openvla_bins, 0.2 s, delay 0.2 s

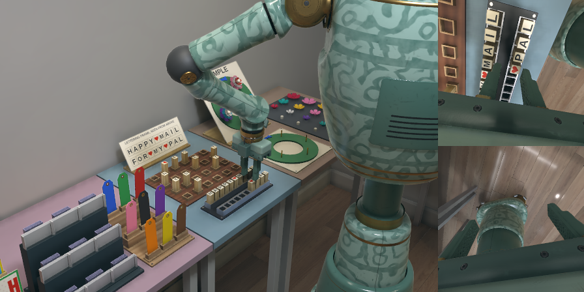R 626 -8 1749, -1 87 49, 99 6 -8, 110. L 93 82 1610, -1 87 49, 75 33 -57, 32. Base. Camera 924, 1 -87 -49

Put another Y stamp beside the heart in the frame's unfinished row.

128 128 128 128 128 128 255 107 114 151 128 128 128 73 128 128 128
